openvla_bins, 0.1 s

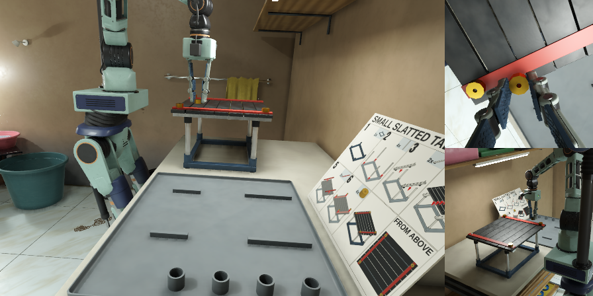R -81 -177 929, -5 96 28, 97 11 -21, 26. Base. Camera 362, 5 -96 -28

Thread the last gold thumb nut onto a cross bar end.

141 123 145 129 103 121 30 128 128 128
